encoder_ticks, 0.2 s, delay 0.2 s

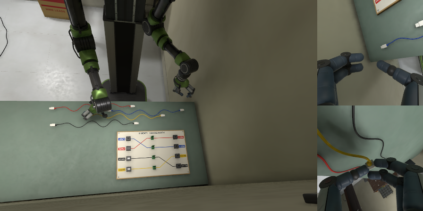R joints -18 1 76 -8 -106 59, 409 -227 58, 14 -65 -75, 82 -35 45, 2, tips 0 -11 130, 12 15 131, -12 2 127. L joints 31 -24 124 10 -101 32, 330 378 180, 36 44 -82, -33 -76 -55, 24, tips 0 21 130, 12 -20 131, -12 -20 131. Torso joints 800. Base. Camera 844 -7 1162, -41 19 -89, 7 98 18
1845,2061,2917,1958,837,2718,2,0,-11,130,12,15,131,-12,2,127,2396,1770,3456,2159,902,2414,24,0,21,130,12,-20,131,-12,-20,131,800,0,0,2048

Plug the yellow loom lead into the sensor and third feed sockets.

1844,2065,2910,1959,840,2721,0,0,-6,128,12,1,123,-12,2,127,2395,1770,3456,2159,902,2414,24,0,21,130,12,-20,131,-12,-20,131,800,0,0,2048
